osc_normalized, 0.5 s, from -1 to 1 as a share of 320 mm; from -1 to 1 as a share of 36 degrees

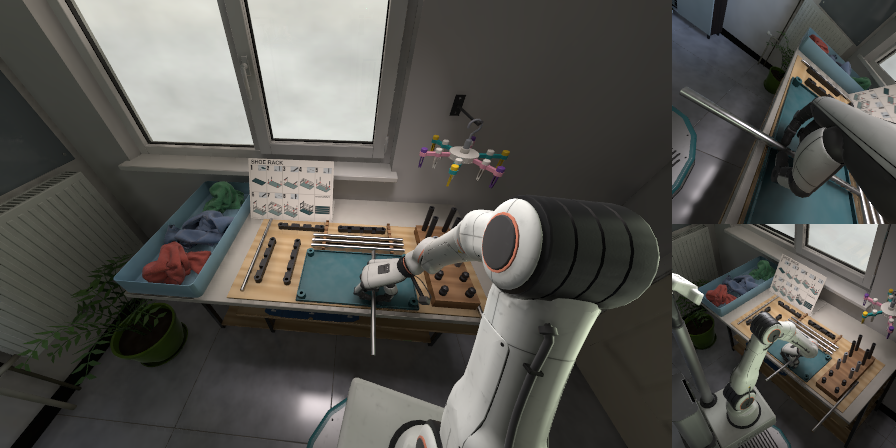R 456 173 20, 3 0 -100, -11 99 0, 4, tips 25 48 154, 28 84 156, 9 64 88, -14 61 80, -31 60 72. Base. Camera 21 181 770, 70 21 -68, 29 -96 0

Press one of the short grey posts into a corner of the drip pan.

[-0.001, 0.001, 0.010, 0.000, 0.000, 0.000, 0.89, -0.001, -0.007, 0.000, -0.005, 0.009, 0.000, 0.000, -0.011, 0.036, 0.002, -0.006, 0.025, 0.000, -0.007, 0.022, 0.000, 0.000, 0.000]
